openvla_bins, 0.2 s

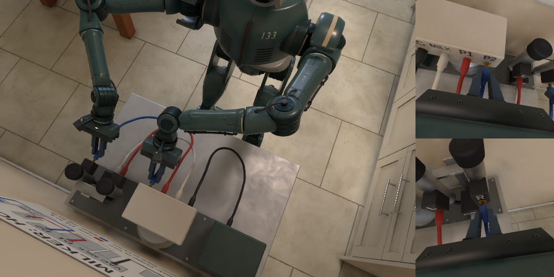R -370 46 980, -27 83 48, -91 -38 14, 16. L -164 119 898, -30 82 49, -90 -41 13, 16. Base. Camera 1072, 0 -33 -94

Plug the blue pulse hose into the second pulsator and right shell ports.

125 133 126 128 128 128 1 126 133 126 128 129 127 0 128 128 128
